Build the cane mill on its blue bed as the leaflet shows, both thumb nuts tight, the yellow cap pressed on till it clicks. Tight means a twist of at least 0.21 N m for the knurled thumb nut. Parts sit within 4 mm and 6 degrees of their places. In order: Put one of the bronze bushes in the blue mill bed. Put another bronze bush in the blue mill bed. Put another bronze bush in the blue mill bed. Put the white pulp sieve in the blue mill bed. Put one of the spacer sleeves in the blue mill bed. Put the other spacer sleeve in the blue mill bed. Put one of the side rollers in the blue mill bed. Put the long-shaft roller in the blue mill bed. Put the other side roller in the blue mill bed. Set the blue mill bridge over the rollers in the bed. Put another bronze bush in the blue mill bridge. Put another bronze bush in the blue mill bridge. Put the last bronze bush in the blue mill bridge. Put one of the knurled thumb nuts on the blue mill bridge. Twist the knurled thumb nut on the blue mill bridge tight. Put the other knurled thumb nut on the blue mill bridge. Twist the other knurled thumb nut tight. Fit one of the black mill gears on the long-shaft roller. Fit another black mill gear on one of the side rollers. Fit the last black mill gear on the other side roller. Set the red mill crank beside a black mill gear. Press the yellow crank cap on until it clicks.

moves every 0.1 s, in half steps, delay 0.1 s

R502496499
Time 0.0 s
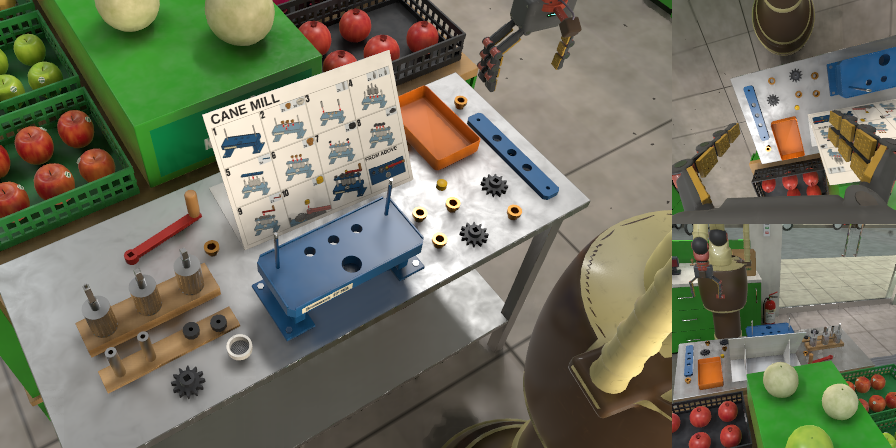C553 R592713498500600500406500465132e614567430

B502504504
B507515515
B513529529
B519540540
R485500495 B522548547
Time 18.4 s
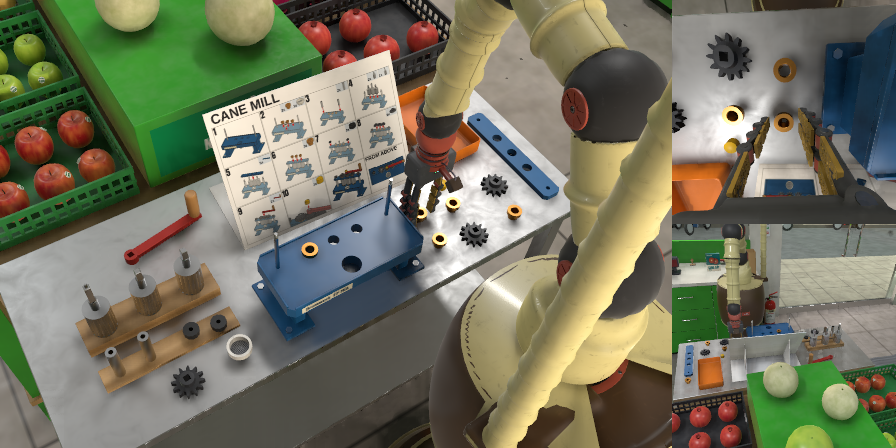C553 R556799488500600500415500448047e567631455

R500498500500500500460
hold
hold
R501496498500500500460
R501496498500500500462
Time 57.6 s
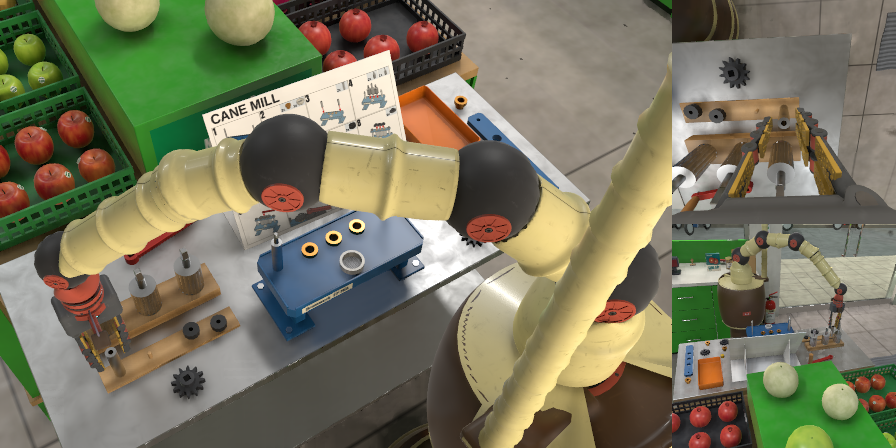C553 R410784395500600500415500448038e494650387

R504520499
R502506499
hold
R504496501502498501462
hold
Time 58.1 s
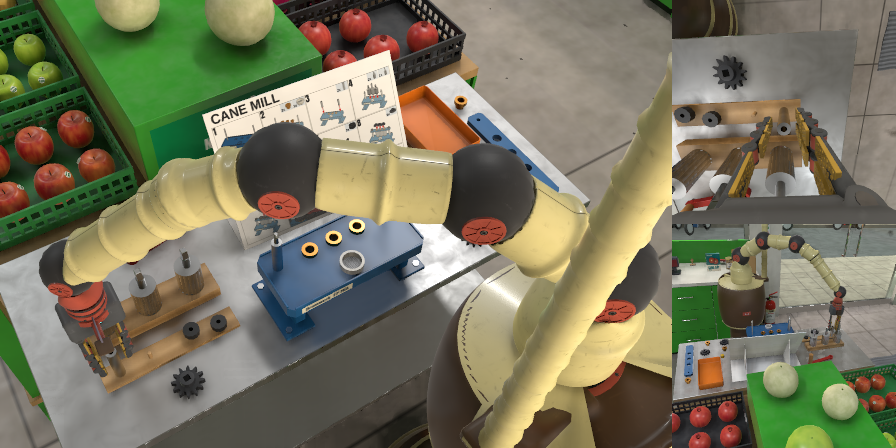C553 R410788396500600500415500448038e493653387

R502496499
hold
hold
hold
hold
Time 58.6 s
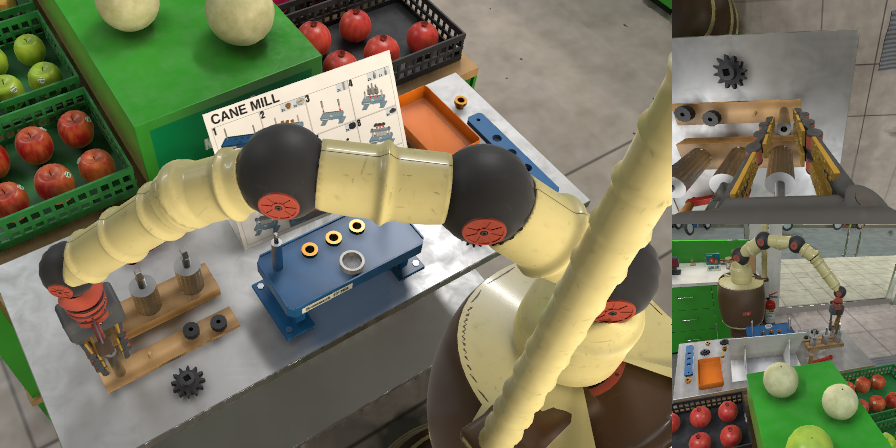C553 R410788396500600500415500447026e493653386

hold
hold
hold
hold
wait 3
Re491506502
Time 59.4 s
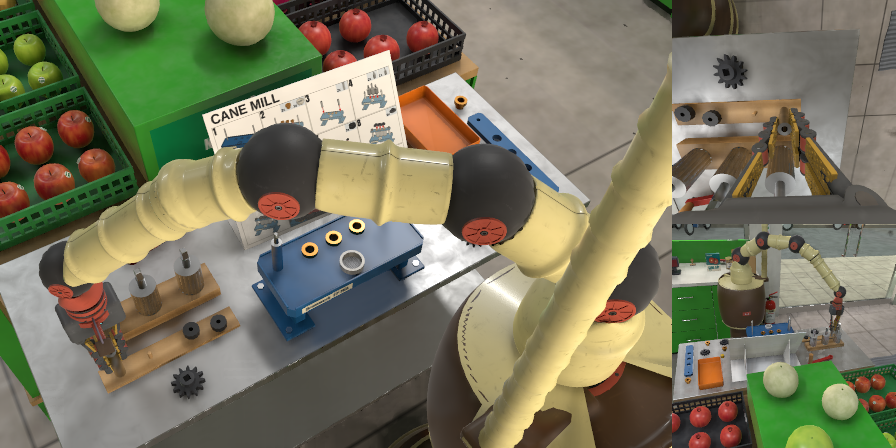C553 R410788396500600500415500447018e493653386

R504494499
R504494499
hold
hold
R502468499
R504444499
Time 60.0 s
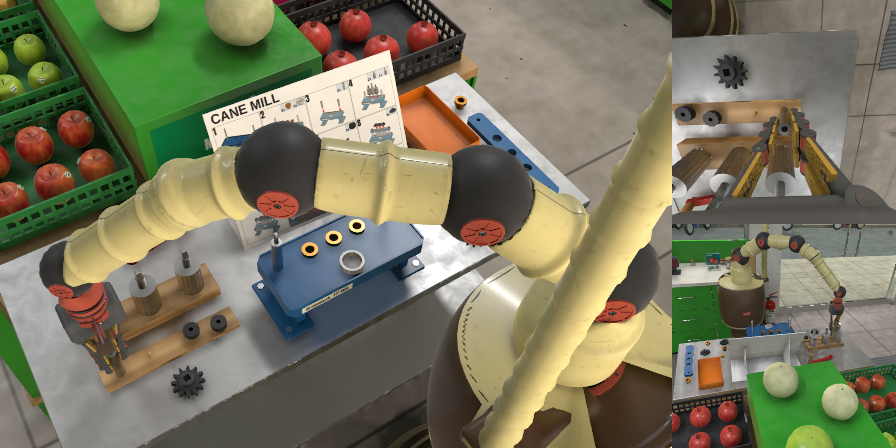C553 R410788396500600500415500447018e493652386

R517430505
R539434510
R563442519
R586450526
R598454529
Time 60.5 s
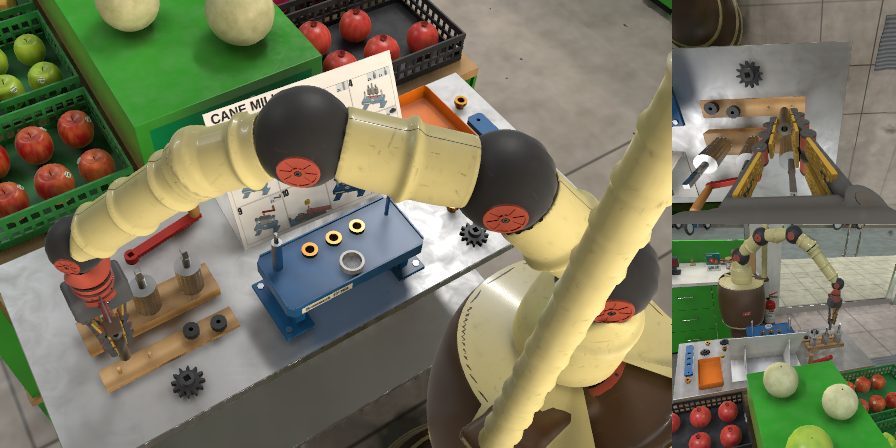C553 R418773398499600500415500447018e500637387

R597452531
R597454533
R594456536
R594456536
R595454539
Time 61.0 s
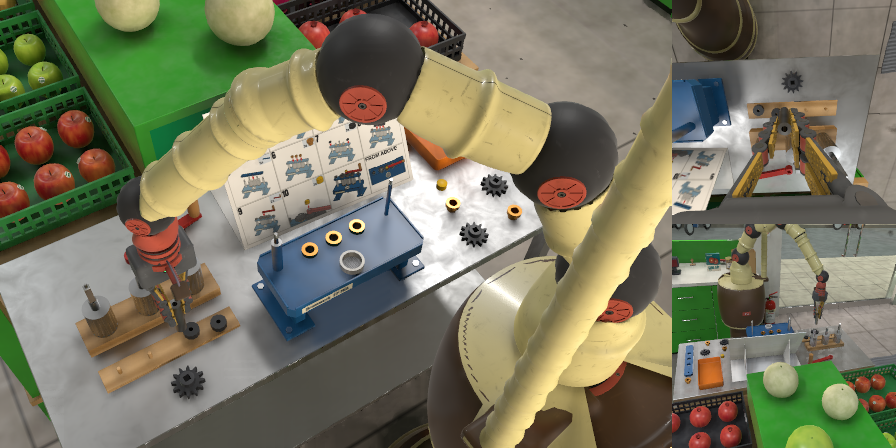C553 R443762407499600500415499447018e517618392

R594454541
R593454545
R593456546
R592458548
R589458552
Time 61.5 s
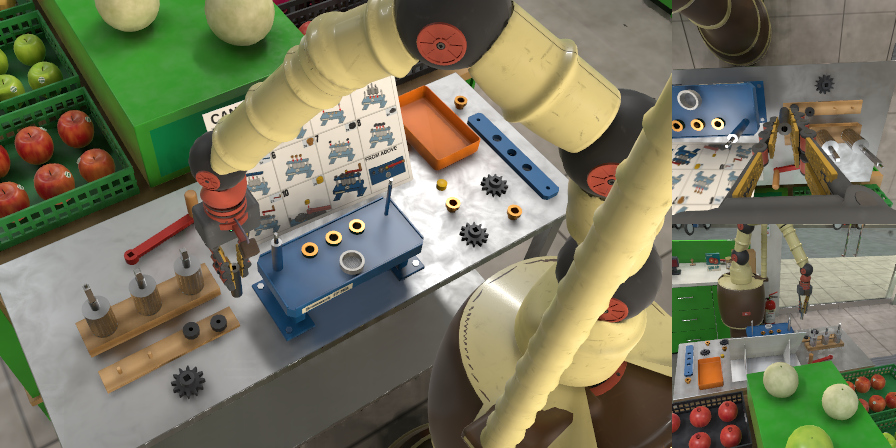C553 R468751418499600500415499447018e535603396

R588460554
R590464556
R589470560501502498500
R588472562
R587474564501500498500
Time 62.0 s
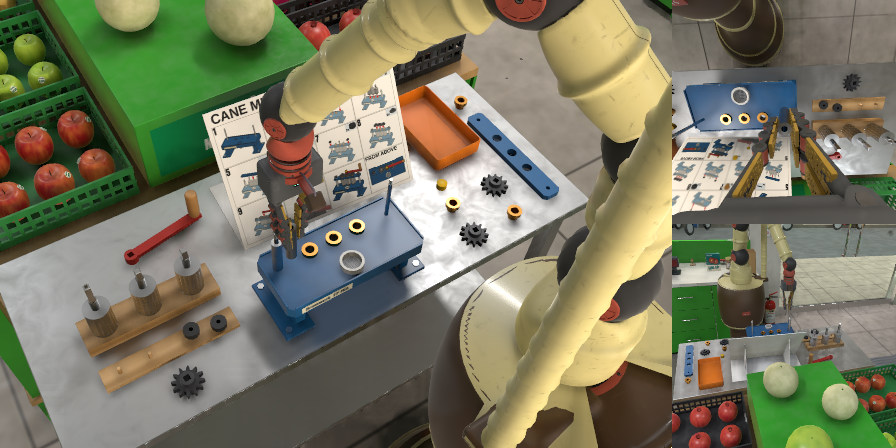C553 R492742433499600500415499448018e553594399

R586476568
R586476569
R583474571
R583476571
R580480574
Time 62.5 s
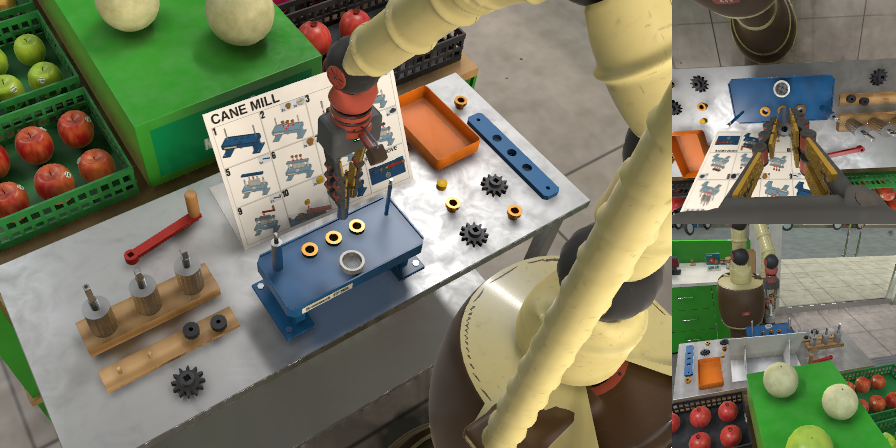C553 R512736449499600499415499448018e567590402

R578486575
R572490574
R562494564
R542506542
R521518521
